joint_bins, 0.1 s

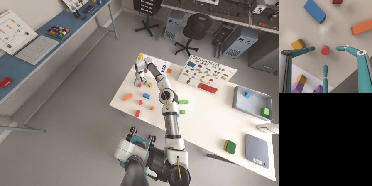R joints 105 -18 -121 34 -57 79 129, 629 224 65, 0 0 -100, -13 99 0, 81, tips 0 -47 199, 41 23 199, -40 23 199. Torso joints 267. Camera 131 22 988, 38 16 -91, 38 -93 0

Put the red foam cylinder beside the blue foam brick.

128 129 128 129 128 127 129 117 128 128 128 127 128 128 129 128 128 128
